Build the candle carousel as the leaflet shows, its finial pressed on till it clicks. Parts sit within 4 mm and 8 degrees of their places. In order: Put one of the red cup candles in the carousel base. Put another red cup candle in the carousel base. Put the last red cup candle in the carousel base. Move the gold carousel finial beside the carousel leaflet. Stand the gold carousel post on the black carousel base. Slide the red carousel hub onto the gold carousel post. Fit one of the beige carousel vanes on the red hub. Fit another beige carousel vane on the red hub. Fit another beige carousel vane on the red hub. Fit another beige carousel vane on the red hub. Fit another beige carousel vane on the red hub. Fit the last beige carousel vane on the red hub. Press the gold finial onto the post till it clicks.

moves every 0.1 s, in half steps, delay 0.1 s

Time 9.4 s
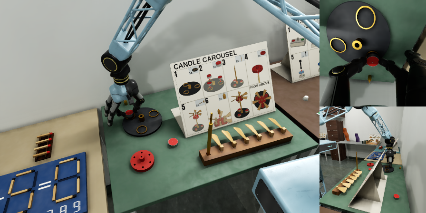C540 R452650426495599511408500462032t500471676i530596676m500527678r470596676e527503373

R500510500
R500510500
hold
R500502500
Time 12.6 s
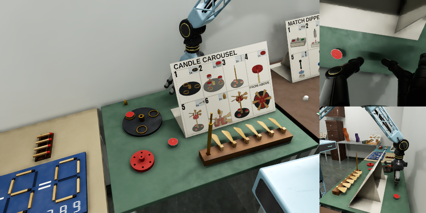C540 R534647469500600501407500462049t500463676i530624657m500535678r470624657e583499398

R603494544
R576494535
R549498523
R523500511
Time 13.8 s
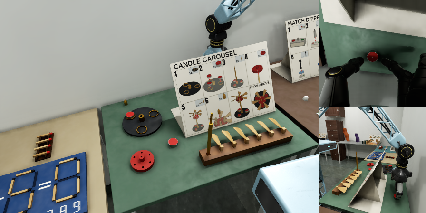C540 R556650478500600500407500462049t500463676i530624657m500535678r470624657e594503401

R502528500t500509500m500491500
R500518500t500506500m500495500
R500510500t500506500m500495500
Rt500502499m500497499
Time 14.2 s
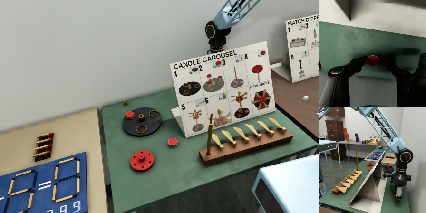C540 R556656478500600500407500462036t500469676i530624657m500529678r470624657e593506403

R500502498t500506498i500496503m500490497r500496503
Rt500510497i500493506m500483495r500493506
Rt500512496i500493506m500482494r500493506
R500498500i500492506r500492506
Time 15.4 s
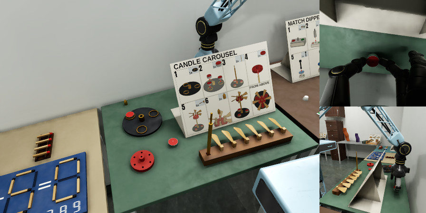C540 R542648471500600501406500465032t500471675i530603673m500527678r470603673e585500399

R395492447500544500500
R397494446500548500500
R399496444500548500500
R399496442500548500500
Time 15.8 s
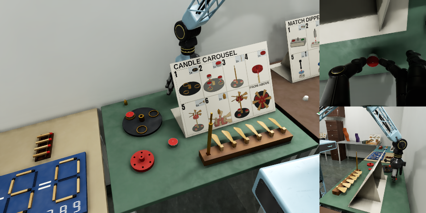C540 R517646459500600500400500500032t500471675i530599675m500527678r470599675e563496391

R402496438500548500500
R404498436500548500500
R408500432500548500500
R412500426500548500500
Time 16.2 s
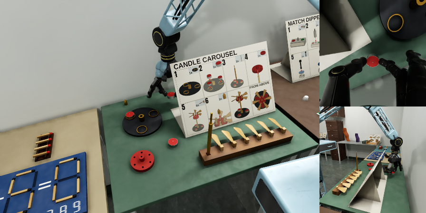C540 R495646446500600501407500536032t500471675i530599675m500527678r470599675e545495381

R426502425500540500500
R442504430500528500500
R467510448500514500500
R484512469500506502500
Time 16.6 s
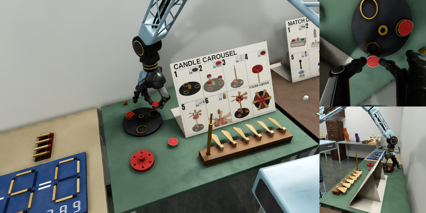C540 R481647433500600501419500559032t500471675i530599675m500527678r470599675e535494373

R497508486
hold
hold
hold
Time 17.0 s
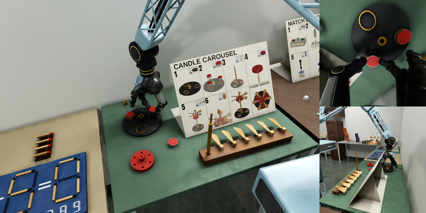C540 R479648428499600501421499561032t500471675i530599675m500527678r470599675e533493372

R500500502
R500504500
R498508500
R498510500
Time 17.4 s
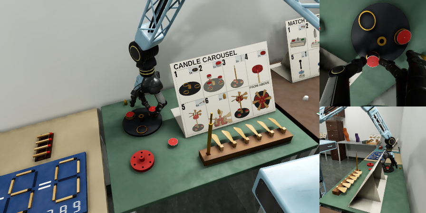C540 R479649428499600501421499561032t500471675i530599675m500527678r470599675e533494372

R500508500
R502508500
R502510500
R500512500
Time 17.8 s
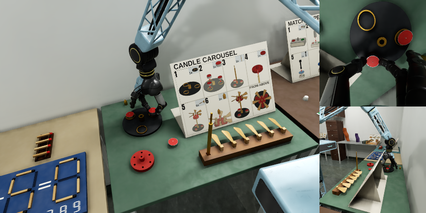C540 R479651428499600501421499561032t500471675i530599675m500527678r470599675e533496373

R500510500
R500506500
hold
hold
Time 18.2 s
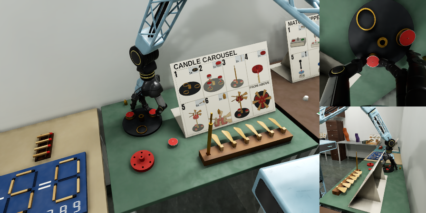C540 R479653428499600501421499561032t500471675i530599675m500527678r470599675e532497373

Rt500510498m500484495
R500498500t500504499m500493498
Rt500499500m500500501
Rm500501500
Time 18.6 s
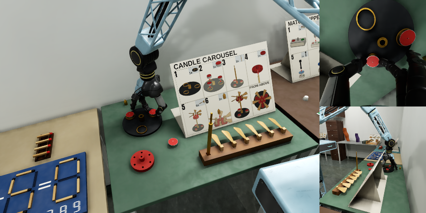C540 R479653429499600501421499561033t500471676i530599675m500527678r470599675e532497373

R502498498t500499500m500501500
Rm500501499
R500498500t500498500m500502500
R500492500t500495499m500504499
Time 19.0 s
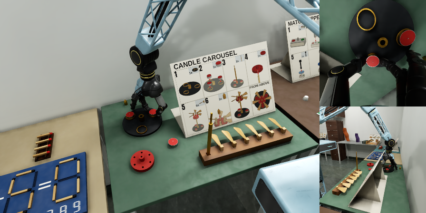C540 R479652428499600501421499561036t500469676i530599675m500529678r470599675e532496373

R500482500t500499500m500500499
R500466496500496498500t500497500i500511494m500503500r500511494
R503452490500488498500t500496500i500518488m500504500r500518489
R499456476500470500500i500517488r500517488
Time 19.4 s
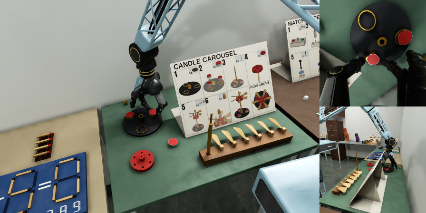C540 R479647428500600501419500559042t500466676i530605672m500532678r470605672e534492371

R498468462500450500500t500497500i500509493
R499486454500436500500i500507494r500506495
R499496454500432500500r500507495
R503502454500432500500
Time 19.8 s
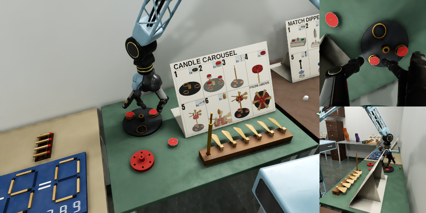C540 R479642419499600501403499523049t500463676i530613667m500535678r470614666e539486369

R507504454498432498500r500505496
R511506455498432498500r500507494
R513508457500432500500
R517508457500434500500
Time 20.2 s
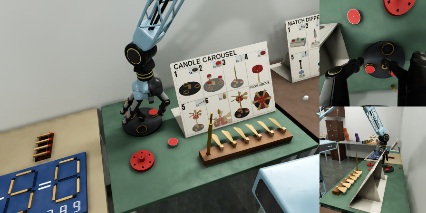C540 R480643409500600501404500472049t500463676i530613666m500535678r470622660e543484371

R521506459500434500500
R524506461500432500500
R528506462500432500500
R528504462498432500500
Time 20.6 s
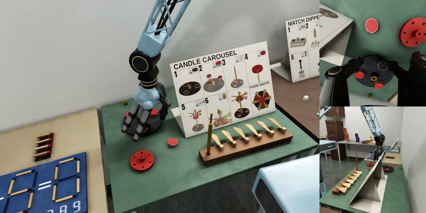C540 R485644400500600501431501428049t500463676i530613666m500535678r470624657e548482372

R530504464498434498500
R534504466500434498500
R534502468500432500500
R536500470500438500500
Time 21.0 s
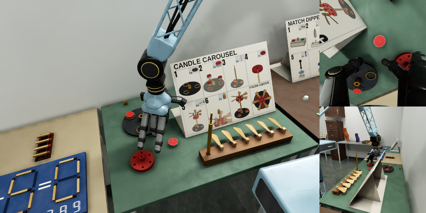C540 R491645392500600501476501403049t500463676i530613666m500535678r470624657e554480375

R538500472498446500500
R534502474498462500500
R529502480500480500500
R519502487500492500500
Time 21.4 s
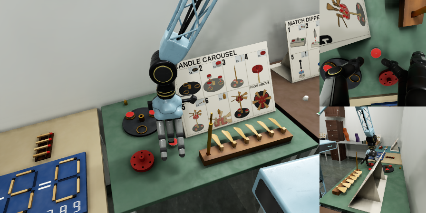C540 R499646387499600501511501401049t500463676i530613666m500535678r470624657e559478375

hold
hold
hold
R498510498
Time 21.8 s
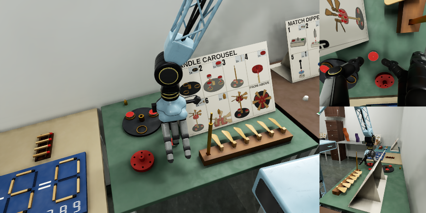C540 R500646386499600501513501401049t500463676i530613666m500535678r470624657e560478375

R498524496
R496532496
R498534498t500501500i500511490m500499500
R498532498t500505500m500495500
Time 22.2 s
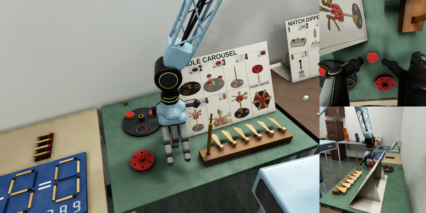C540 R500650385500600501513501401049t500463676i530613666m500535678r470624657e557480376

R500528500t500508500m500492500
R500518500t500510500m500490500
R500508500t500503499i500506495m500496499
R500504500t500500501i500506495m500500501
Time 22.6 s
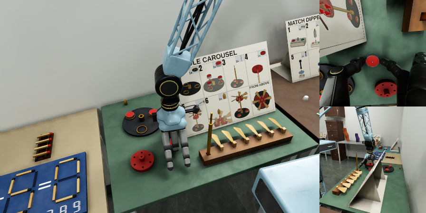C540 R500656385500600501513501401036t500469676i530619662m500529678r470624657e553484378

Rt500503499i500504496m500493498r500499501
Rt500508498i500498502m500486496r500495504
Rt500512496i500492506m500482494r500491508
R500498500m500484495
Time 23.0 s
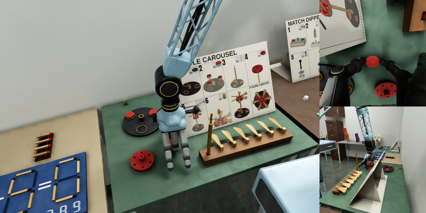C540 R500656385499600501513501401033t500470676i530622660m500527677r470621660e552485378

R500486500t500512497i500492506m500484495r500492506
R498472502500502500500i500492506r500492506
R483458509500514500500i500492505r500492506
R465450518500528500500i500492505r500492505
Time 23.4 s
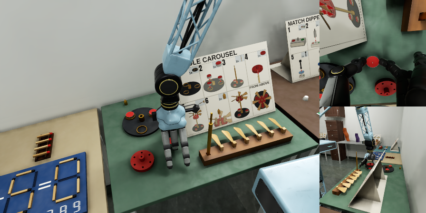C540 R500654385499600501512501401032t500471675i530613666m500527677r470613667e554483377

R442460532500544500500i500492505r500496503
R425478541500556500500i500492505
R417498547500560500500i500492504r500498501
R417510547500560500500r500501500
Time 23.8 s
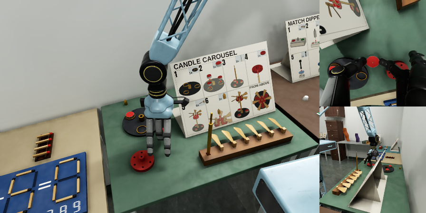C540 R486645393500600501476501403032t500471675i530602673m500527677r470607671e549484375

R425512547500556502500
R435510540502546502500i500496502
R452508529502528500500
R467504518502512500500
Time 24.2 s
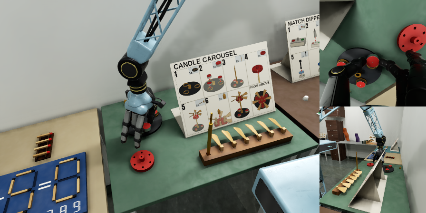C540 R470648402500600501441501419032t500471675i530597676m500527677r470606671e540492375

R485502511
hold
hold
R500500500500500502500
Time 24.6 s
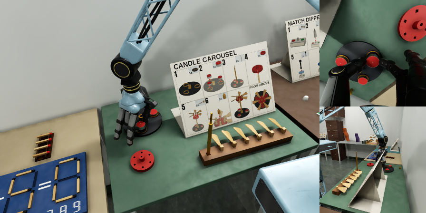C540 R467648404500600501439501421032t500471675i530595677m500527677r470607671e539493376

R500500500
hold
R500504498
R500508500
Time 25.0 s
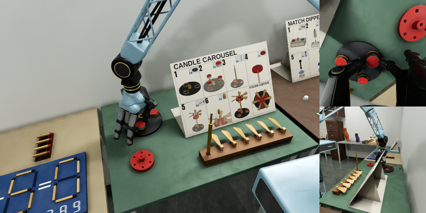C540 R467648404499600501439501421032t500471675i530595677m500527677r470607671e539493376

R500512500
R500510500
R500510500
R500512500
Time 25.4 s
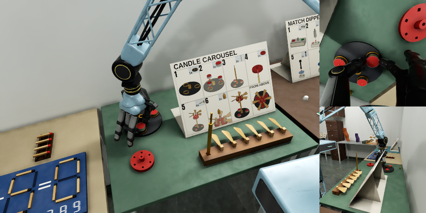C540 R467651404499600501439501421032t500471675i530595677m500527677r470607671e538494376

R500512500
R500510500
R502506500
hold
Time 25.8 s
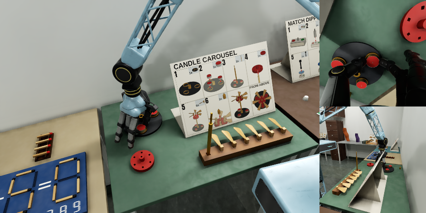C540 R467653404499600501439501421032t500471675i530595677m500527677r470607671e537496377

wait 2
R500500500t500508498m500488497
Rt500502499m500496499r500501500
Rt500499500m500501500
hold
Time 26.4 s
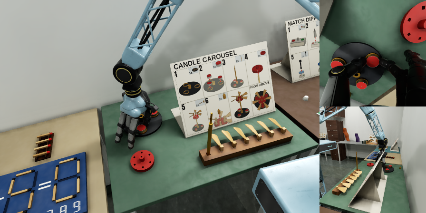C540 R467653404499600501439500421034t500471676i530595677m500528678r470607671e537496377

Rt500499500
Rt500499500m500500499r500498501
R500498500t500496500m500503500r500500501
R500490500t500496500
